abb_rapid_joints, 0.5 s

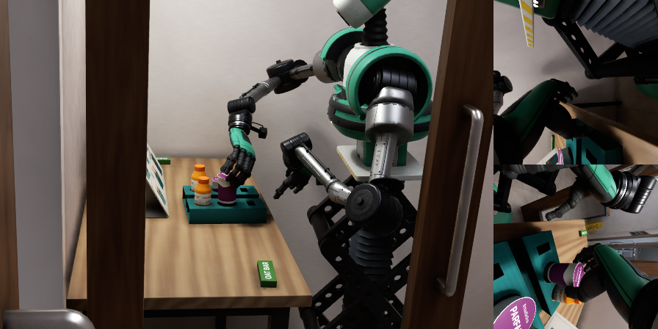R joints 64 54 -83 122 86 -39 -76, 378 -12 112, 48 29 -83, -52 85 -1, 50, tips 14 15 124, 21 80 125, 4 80 125, -12 75 122, -27 76 109. L joints 13 42 -55 137 56 -62 -79, 215 -39 73, 39 -37 -84, 68 73 -2, 67, tips 15 -6 124, 21 -88 125, 4 -88 125, -13 -88 121, -27 -89 109. Torso joints 298. Base. Camera 466 1771 699, -7 -95 -29, -100 6 6
T_ROB_R: MoveAbsJ [64.0,54.5,-82.7,122.1,86.2,-39.1,-76.0], vmax, fine, tool0;
T_ROB_R: g_MoveTo 50.2;
T_ROB_R: Set_thumb [14.3,14.6,124.3];
T_ROB_R: Set_index [20.9,79.5,125.1];
T_ROB_R: Set_middle [4.0,80.0,125.4];
T_ROB_R: Set_ring [-12.4,75.1,121.8];
T_ROB_R: Set_little [-27.2,76.2,109.2];
T_ROB_L: MoveAbsJ [13.4,41.7,-54.8,136.9,56.5,-61.5,-78.9], vmax, fine, tool0;
T_ROB_L: g_MoveTo 66.9;
T_ROB_L: Set_thumb [14.9,-5.8,124.4];
T_ROB_L: Set_index [21.4,-88.0,125.3];
T_ROB_L: Set_middle [3.9,-87.5,125.4];
T_ROB_L: Set_ring [-12.9,-88.1,121.4];
T_ROB_L: Set_little [-27.5,-89.2,109.2];
Set_torso [298.3];
Set_base [0.0,0.0,0.0];

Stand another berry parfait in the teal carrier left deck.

T_ROB_R: MoveAbsJ [63.4,53.8,-83.3,121.4,85.1,-38.9,-75.8], vmax, fine, tool0;
T_ROB_R: g_MoveTo 35.0;
T_ROB_R: Set_thumb [15.3,31.6,122.3];
T_ROB_R: Set_index [20.3,71.1,124.2];
T_ROB_R: Set_middle [3.8,74.1,124.2];
T_ROB_R: Set_ring [-12.6,72.9,121.0];
T_ROB_R: Set_little [-27.2,76.0,109.2];
T_ROB_L: Set_thumb [14.9,-6.1,124.4];
T_ROB_L: Set_index [21.4,-87.8,125.3];
T_ROB_L: Set_middle [4.0,-87.5,125.4];
T_ROB_L: Set_ring [-12.8,-88.2,121.4];
T_ROB_L: Set_little [-27.9,-89.6,109.4];
Set_base [0.0,0.1,0.0];
